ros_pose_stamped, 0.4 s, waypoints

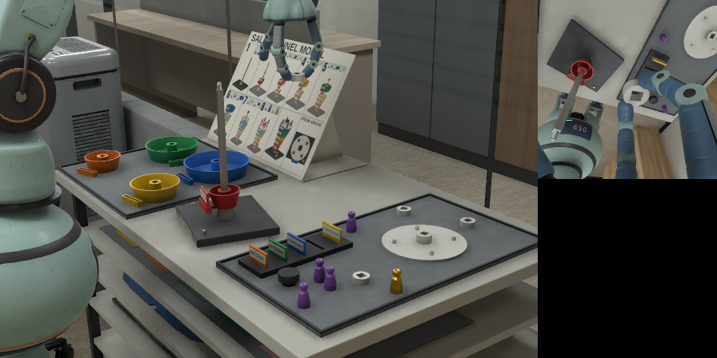R 490 -15 1078, 0 -9 -100, -7 -99 9, 87, tips 0 -111 126, 20 10 149, -19 9 149. Base. Camera -327 -1188 1389, 51 79 -34, 83 -55 -3
pose: {position: {x: 0.4898, y: -0.0152, z: 1.0775}, orientation: {x: 0.998, y: -0.034, z: 0.003, w: 0.044}}
gripper: {position: 0.0875}
thumb: {thumb_x: 0.0000, thumb_y: -0.1115, thumb_z: 0.1263}
index: {index_x: 0.0203, index_y: 0.0095, index_z: 0.1491}
middle: {middle_x: -0.0194, middle_y: 0.0087, middle_z: 0.1486}
base: {forward: 0.0000, left: 0.0000, turn_left: 0.000}

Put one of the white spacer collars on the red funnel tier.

pose: {position: {x: 0.3985, y: 0.0300, z: 1.1056}, orientation: {x: 0.972, y: -0.230, z: -0.011, w: 0.052}}
gripper: {position: 0.0724}
thumb: {thumb_x: 0.0000, thumb_y: -0.1120, thumb_z: 0.1261}
index: {index_x: 0.0136, index_y: 0.0079, index_z: 0.1472}
middle: {middle_x: -0.0130, middle_y: 0.0076, middle_z: 0.1468}
